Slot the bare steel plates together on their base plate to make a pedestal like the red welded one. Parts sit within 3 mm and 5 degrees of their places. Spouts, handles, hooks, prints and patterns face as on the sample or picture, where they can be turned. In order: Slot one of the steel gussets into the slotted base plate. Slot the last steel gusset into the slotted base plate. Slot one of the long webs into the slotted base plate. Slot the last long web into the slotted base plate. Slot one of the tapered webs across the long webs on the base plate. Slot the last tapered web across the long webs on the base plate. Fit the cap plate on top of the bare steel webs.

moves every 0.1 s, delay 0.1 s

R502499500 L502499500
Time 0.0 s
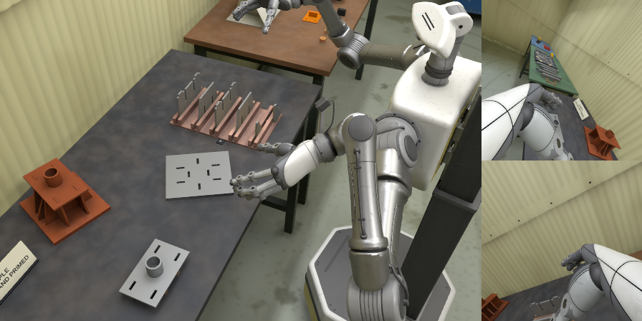C545 R507691599439546436425490565104t509490633i525612635m507613635r489613631e606741633 L504683429420542543543491590104t509510633i525388635m506387635r489387631e566712365

hold
Lr500511501
Lr499545493
Li501500500r499563468
Lr500553443
Lr500524450
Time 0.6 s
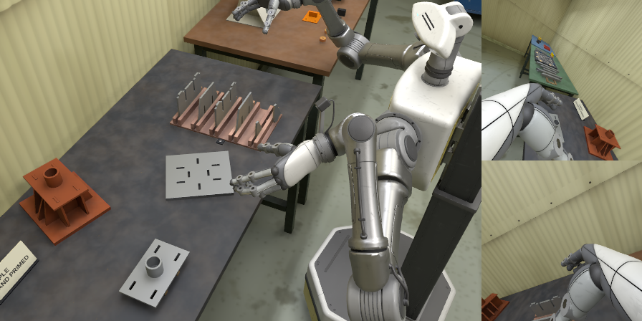C545 R507691599439546436425490565104t509490633i525612635m507613635r489613631e606741633 L504683429420542543543491590104t509510633i525388635m506387635r488432622e566712365

Lr501505473
Lr501500492
hold
R501498501 L501497501
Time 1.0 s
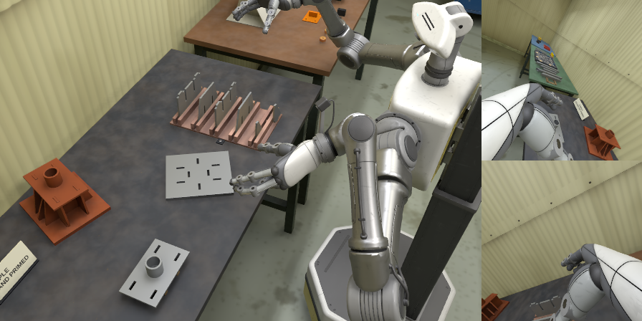C545 R507691599439546436425490565104t509490633i525612635m507613635r489613631e606741633 L504683429420542543543491590104t509510633i526388635m506387635r489457572e566712365

R501494501e500495499 L501494500e499494500
R502489500e500490499 L502489500e500489500
R502483500e500485500 L502483500e501484500
R502479500e499481500 L502479500e499479500
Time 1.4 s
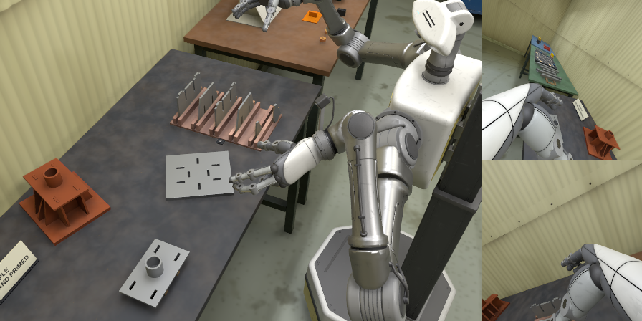C545 R507688599439546436425490565104t509490633i525612635m507613635r489613631e606738633 L504681429420542543543491590104t509510633i526388635m506387635r489457572e566710365

R502475500e498477501 L502475501e497476500
R501476500e499477501 L502476501e497476501
R501477501e499478500 L502476500e498477500
R502478501e500480500 L502478500e499479500
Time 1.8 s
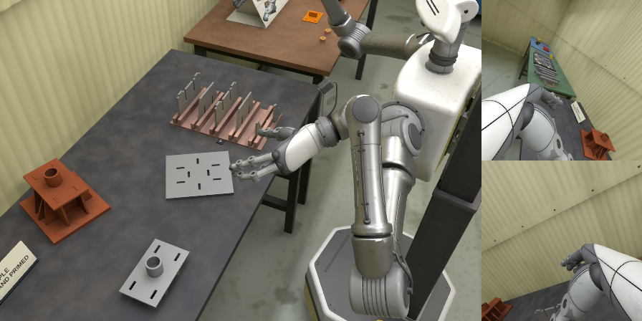C545 R507679599439546436425490565104t509490633i525612635m507613635r489613631e605729633 L504671429420542543543491590104t509510633i526388635m506387635r489457572e565700365

R502480500e500482499 L502480500e500481500
R502480500e500481499 L501480500e500480500
R502479500e500480500 L501478500e500479500
R502480500e500480500 L502479500e500479500
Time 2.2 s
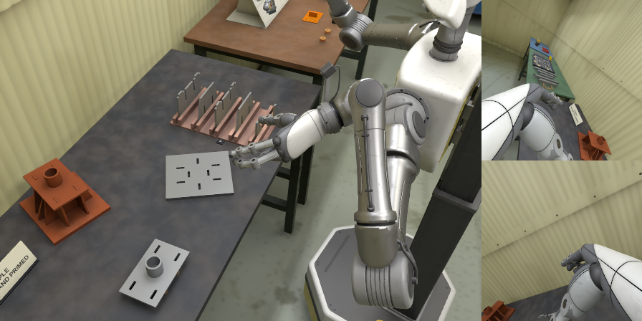C545 R507670599439546436425490565104t509490633i525612635m507613635r489613631e605720633 L504662429420542543543491590104t509510633i526388635m506387635r489457572e565692365

R501479500e500480500 L502478501e499479500
R501478501e500479500 L502478501e499478500
R502478501e500480500 L502479500e500479500
R502480500e500482499 L502480500e500481500
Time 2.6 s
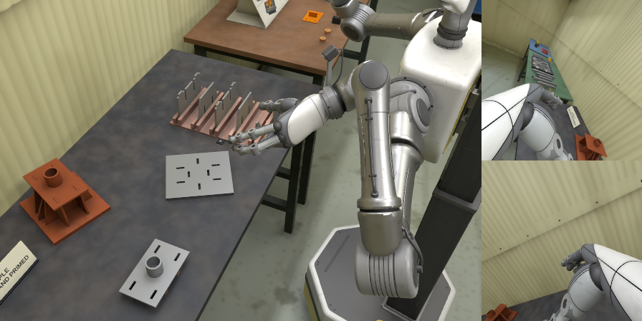C545 R507661599439546436425490565104t509490633i525612635m507613635r489613631e605711633 L504653429420542543543491590104t509510633i526388635m506387635r489457572e565682365

R502479500e500480499 L502478500e499479500
R502476500e500478500 L502476500e499476500
R502477500e500479500 L502477500e500477500
R502479500e500480500 L502478501e500478500
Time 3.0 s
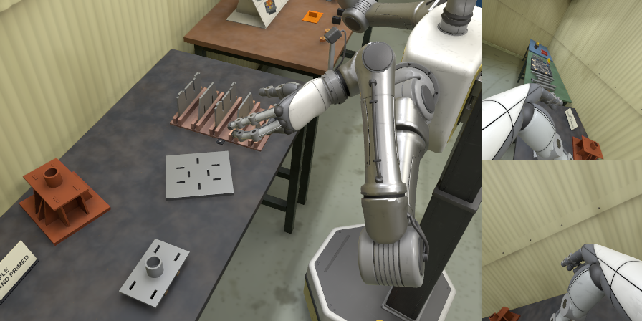C545 R507651599439546436425490565104t509490633i525612635m507613635r489613631e605702633 L504644429420542543543491590104t509510633i526388635m506387635r489457572e565673365

R502480501e500481500 L502479501e500480500
R502479501e500480500 L502479500e499480500
R502479500e500480499 L502480500e500480500
R502481500e501482499 L502481500e501481500
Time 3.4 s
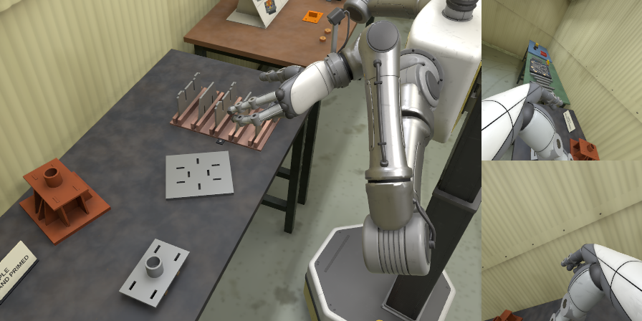C545 R507643599439546436425490565104t509490633i525612635m507613635r489613631e605693633 L504635429420542543543491590104t509510633i526388635m506387635r489457572e565664365

R502485500e502485498 L502484500e503483500
R502489500e501490499 L502489501e502488500
L502494501
R501498501
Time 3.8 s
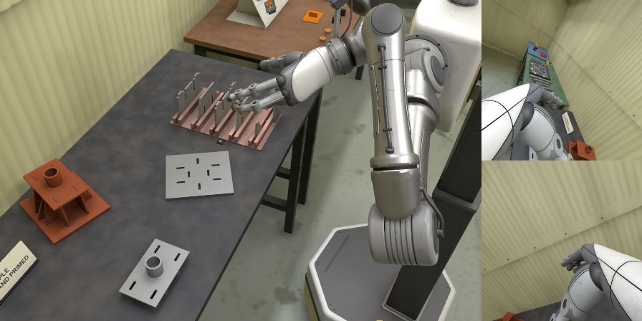C545 R507636599439546436425490565104t509490633i525612635m507613635r489613631e606686633 L504629429420542543543491590104t509510633i526388635m506387635r489457572e566658365

L501498500
hold
hold
L501505503505500499500t500497501i500502501m500501500e506498499
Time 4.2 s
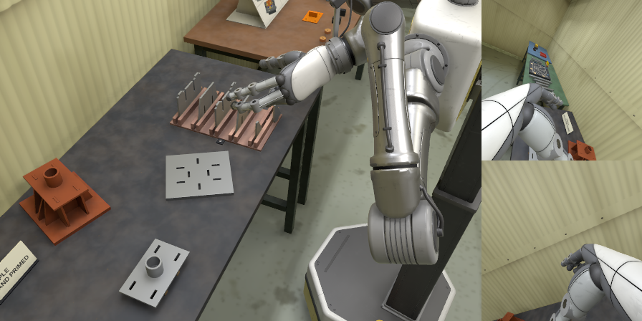C545 R507636599439547436425490565104t509490633i525612635m507613635r489613631e606686633 L504628429420542543543491590104t509510633i526388635m506387635r489457572e566657365

L499512506512499496500t501494501i500505501m500505500e512497496
L496519509517499494500t501491501i500508501m500508500e517495496
L495523512521499492500t502490500i500509500m500510500e513499497
L494526514523499490500t502491499m500510500
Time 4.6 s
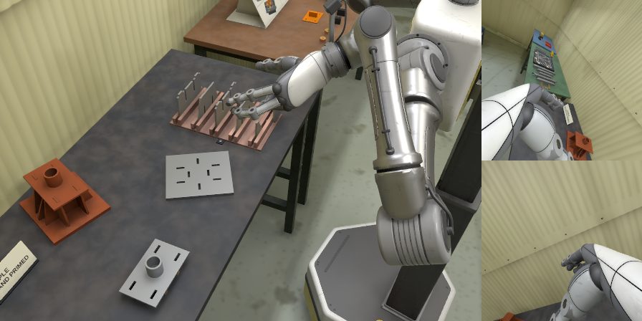C545 R507636599439546436425490565104t509490633i525612635m507613635r489613631e606686633 L502633432422539548541475588094t510504634i526396637m506392635r489457572e570656364

L494526516523499489500t501491500m500511500
L495526517522499488500t501491500i500502498m500511500
L496526518521500487500t502490500i500506499m500511500
L497526520521500487500t502490500i500509500m500511500
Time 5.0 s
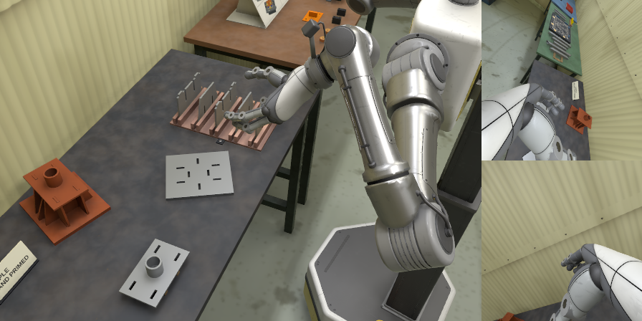C545 R507636599439547436425490565104t509490633i525612635m507613635r489613631e606686633 L499645439426533559533441574073t512492634i526401636m506406635r489457572e570661364

L497525522520500486500t502490500i500510500m500511500
L498525524520501485500t502491500i500511500m500511500e494507503
L498526526519501484500t501491500i500511500m500511500
R502499500 L499526528518501483500t501491500i500511500m500510500
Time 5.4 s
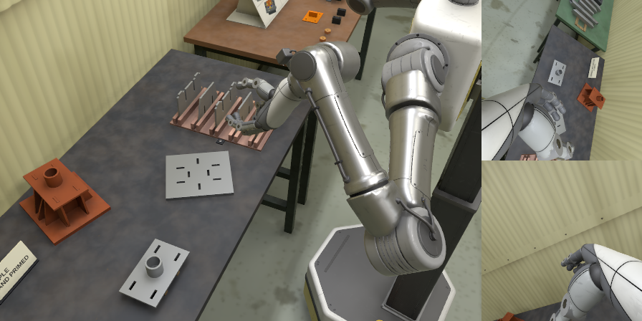C545 R507636599439547436425490565104t509490633i525612635m507613635r489613631e606686633 L498657449433528568517416551047t514480634i526413635m506420635r489457572e568665366

L500526531517502482500t501491500i500511500m500505500
L502526533516502481500t500498500i500507500m500503500
L503526535514502480500t500498500i500505500
L504526539512502479500t500499500i500501500m500502500
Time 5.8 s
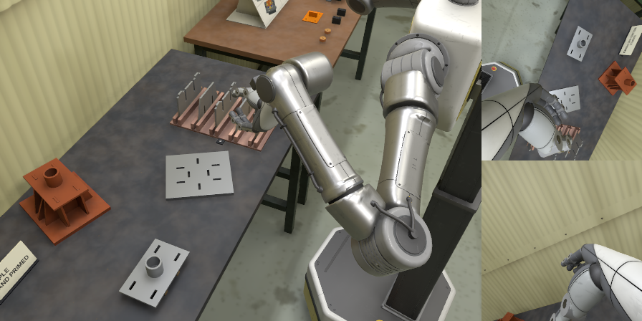C545 R507636599439547436425490565104t509490633i525612635m507613635r489613631e606686633 L497669463441526576492404527027t515471634i526426635m506429635r489457572e562668368

L506525542510502478500t501489498i499505499m500506498r500500498e466493511
L508525545508502478500t500499500i500502500m501500500r501500500
L509525547505503477500t500496499i500503499m500502499r500500499
L511525547502503477500t499504501i501500500m500497501r500500501
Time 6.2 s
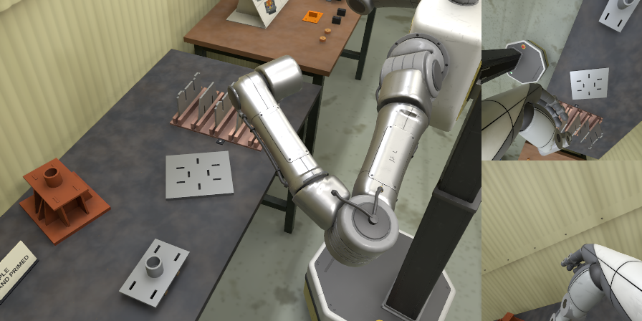C545 R507636599439547436425490565104t509490633i525612635m507613635r489613631e606686633 L499681481451532582462408513017t516465633i525430635m506433634r489457571e549665372

L512523546500503478500e449468529
Re500501500 L511520540498502481500i500499501e452479532
L510517535496502484500e456492534
L511516534495503485500
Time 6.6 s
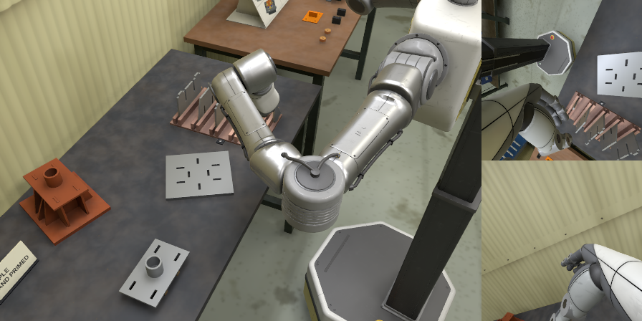C545 R507636599439547436425490565104t509490633i525612635m507613635r489613631e606686633 L504692500466545582435426514022t515469634i526430635m507430635r489457572e528653384

L513517538493504484500
L515519542491505482500
L515520543488505483500
L515520542487505484500
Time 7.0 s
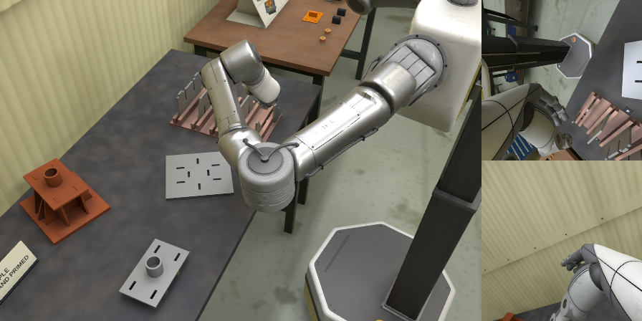C545 R507636599439547436425490565104t509490633i525612635m507613635r489613631e606686633 L510701516483560578419446524023t515469634i526430636m507430635r489457572e510665403

L516519539487505485500
L516519536487506486500
L515520534486507486500
L514519531486507487500
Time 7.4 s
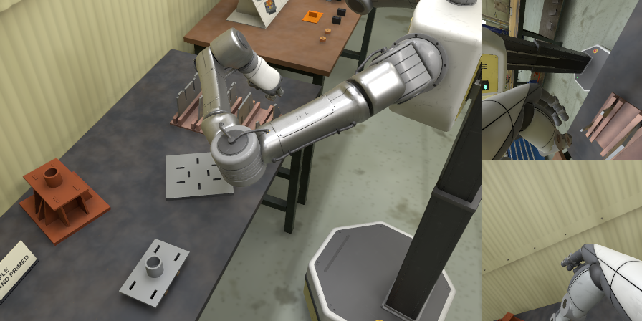C545 R507636599439547436425490565104t509490633i525612635m507613635r489613631e606686633 L517711533505576565412472539023t515469634i526430636m507430635r489457572e499677431

L512516526488506489500
L510512520491505492500
L507508513494504495500
L505505506497502497500
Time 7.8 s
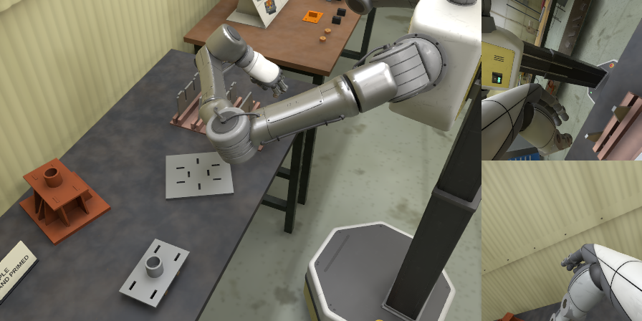C545 R507636599439546436425490565104t509490633i525612635m507613635r489613631e606686633 L522719544525584548414496551023t515469634i526430636m507430635r489457572e496683453

L503502502
L501500500500500500500
hold
hold
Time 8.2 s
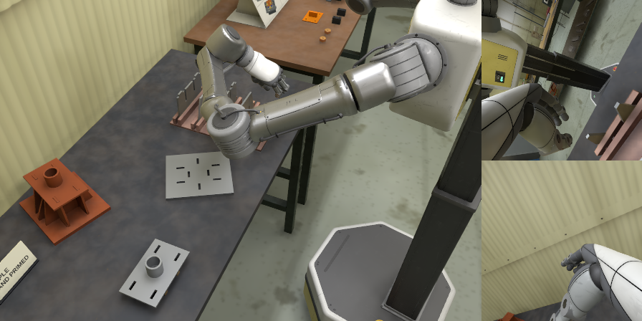C545 R507636599439546436425490565104t509490633i525612635m507613635r489613631e606686633 L524720546528585545415500553023t515469634i526430636m507430635r489457572e496684457

hold
hold
L502499499
hold
hold
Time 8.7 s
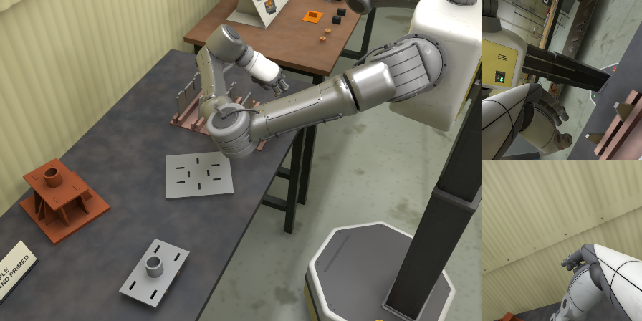C545 R507636599439546436425490565104t509490633i525612635m507613635r489613631e606686633 L524720546528585545415500552023t515469634i526430636m507430635r489457572e496684457

L502500500
L503505503498500502500
L505511507495500503500
L506517511492500504500
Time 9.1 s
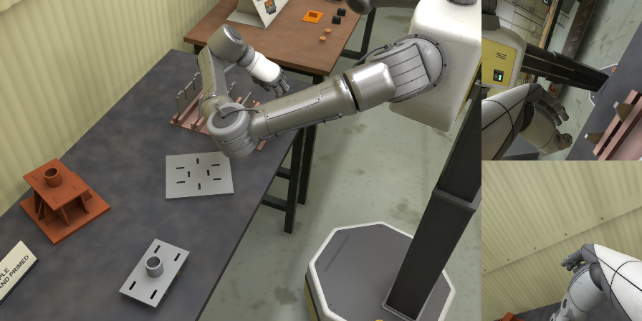C545 R507636599439546436425490565104t509490633i525612635m507613635r489613631e606686633 L524722547526586543415500553023t515469634i526430636m507430635r489457572e496685458

L507522512490500506500
L506521510491499506500
L505517507493499505500
L504512504496500503500
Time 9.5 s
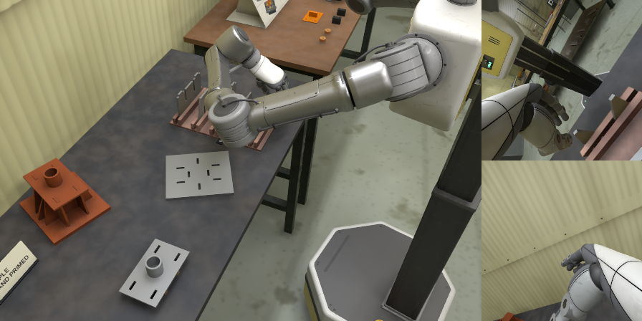C545 R507636599439546436425490565104t509490633i525612635m507613635r489613631e606686633 L526731551520593532415500552023t515469634i526430636m507430635r489457572e496685467

L503508501
L502504500500500501500
hold
hold
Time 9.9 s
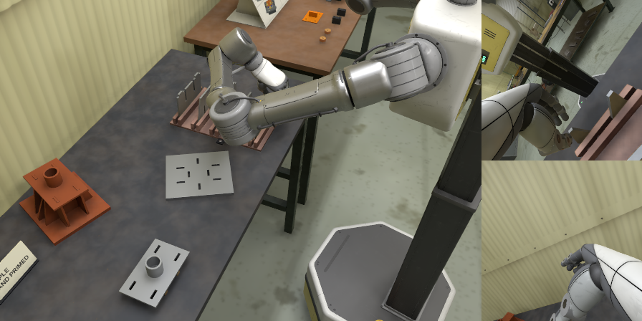C545 R507636599439546436425490565104t509490633i525612635m507613635r489613631e606686633 L527735552518594529415500552023t515469634i526430636m507430635r489457572e497686471

L501505500t500498500i500503500m500502500
L501512501500501500500t501495500i500506500m500505500
L503521503t501495500i500506500
L504527504t501495500i500506500m500505500
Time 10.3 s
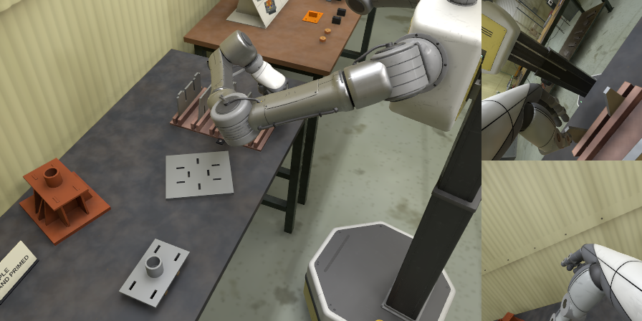C545 R507636599439546436425490565104t509490633i525612635m507613635r489613631e606686633 L527738552518594529415500553016t516466634i526434636m507433635r489457572e498687471

L503524504t501496500i500506500m500505500
L502516503t501496500i500506500m500505500
L502508500t501496500i500507500m500505500
L502503499t501496500i500503499m500505500
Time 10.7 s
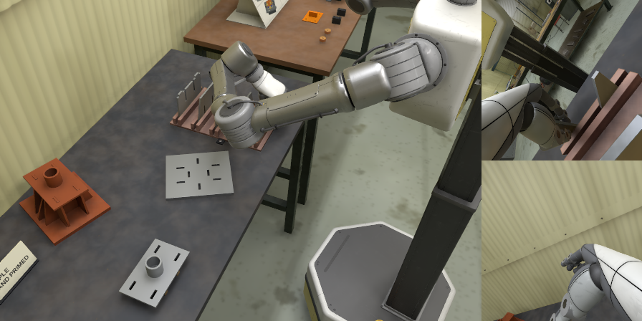C545 R507636599439546436425490565104t509490633i525612635m507613635r489613631e606686633 L528748554518594529415500553005t517461634i526440636m507439635r489457572e500692473

Lt500501500i500501499m500505500
Lt500495498i499505498m500502498r500500499
Lt501488496i498509498m500503497r500500497
Lt502481493i497511496m500505496
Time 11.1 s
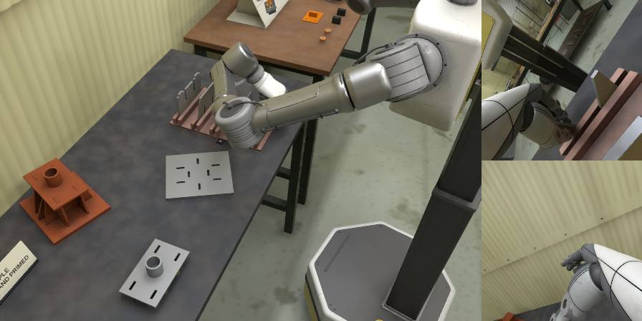C545 R507636599439546436425490565104t509490633i525612635m507613635r489613631e606686633 L528748554518594529415500553003t517461634i526442636m507442635r489456571e500692473

Lt502482494i497511496r500500497
Lt502483494m499507497r500500497
Lt502483494r500500497
Lt502483494i497511496r500500497
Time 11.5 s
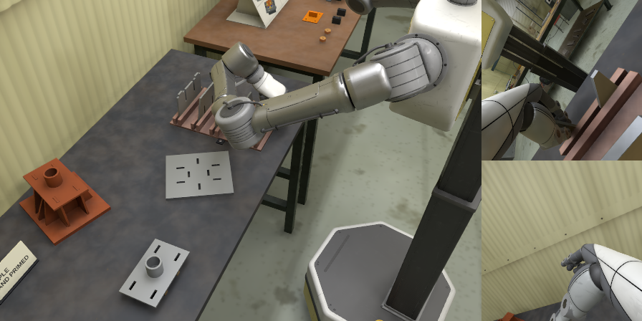C545 R507636599439546436425490565104t509490633i525612635m507613635r489613631e606686633 L528748554518594529415500553001t517459634i526443636m507442635r489456567e500692473

L501497500t502483494r500499497
L501484500t502483494m500506497r500499497
L500470498500501500500t501483494r500499497
L494461492500506500500t501483494r500499497
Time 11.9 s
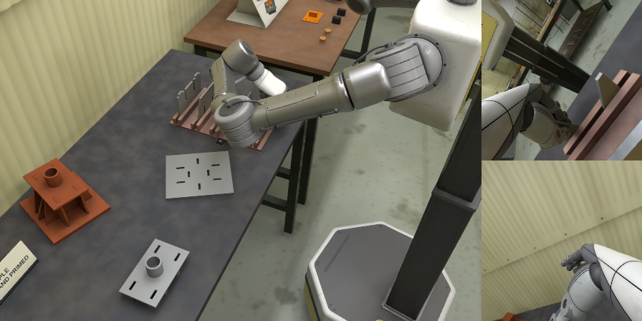C545 R507636599439546436425490565104t509490633i525612635m507613635r489613631e606686633 L528744554518594529415500553001t517459634i526443636m507442635r489455563e500691473

L488459485500513499500t501483494
L484467480500521499500t501483494r500499499e490472505
L480478477499526500500t501483494r500499499e488463507
L479484476499528500500t501483494e486453508
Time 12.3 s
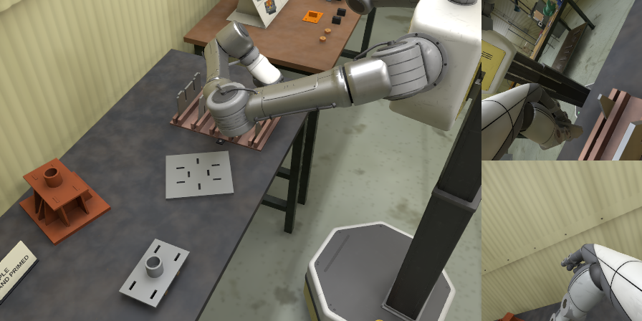C545 R507636599439546436425490565104t509490633i525612635m507613635r489613631e606686633 L523729547525594524430500571001t517460634i526443636m507442635r489454561e495681473

L478488474499529500500t501483494e488452507
L477491473499529500500t501483494e491453507
L477492473499528500500t501483494e494455506
L478494473499528500500t501483494e496455509
